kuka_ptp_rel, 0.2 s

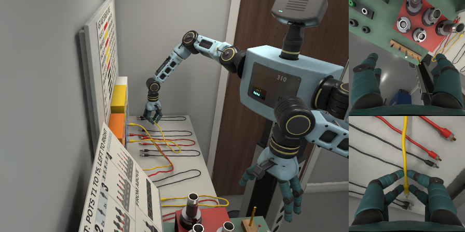R joints 37 99 -88 87 106 -40 -13, 250 -596 876, 1 2 -100, 99 -11 0, 2, tips 18 -12 129, 19 7 128, -19 10 129, -19 -13 129. L joints 80 56 -63 102 -92 109 -46, 472 269 1175, 0 0 -100, 0 -100 0, 112, tips 19 66 131, 19 -66 131, -19 -66 131, -19 66 131. Torso joints 824. Base. Camera 952 484 1646, -54 -68 -49, -80 60 5

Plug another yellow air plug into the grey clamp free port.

R: PTP_REL {A1 1.26, A2 5.12, A3 2.82, A4 5.51, A5 -2.09, A6 -3.59, A7 -10.79}
R: GRIP(0.0)
R: SET_index({index_x 0.0, index_y -1.0, index_z 0.1})
R: SET_middle({middle_x 0.0, middle_y -1.0, middle_z -0.9})
L: PTP_REL {A1 0.03, A2 -0.14, A3 -0.04, A4 -0.14, A5 -0.05, A6 0.03, A7 -0.01}
